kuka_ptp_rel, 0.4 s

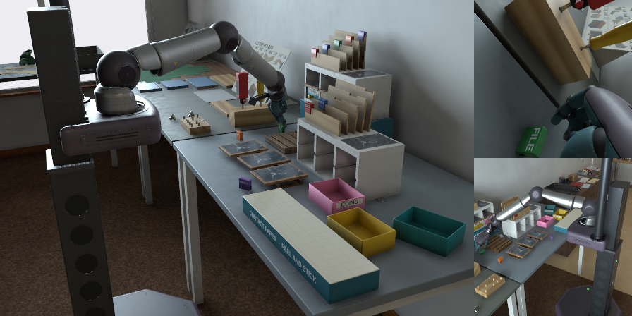R joints -16 81 21 45 20 23 -96, 724 359 50, 40 -4 -91, 9 100 0, 33, tips 15 14 125, 15 80 125, 7 44 74, -10 40 66, -21 39 59. Torso joints 716. Base. Camera -104 -1332 630, 33 87 -36, 93 -36 -3

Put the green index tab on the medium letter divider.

PTP_REL {A1 0.01, A2 1.43, A3 0.46, A4 -1.14, A5 -0.19, A6 -0.03, A7 -0.66}
GRIP(33.2)
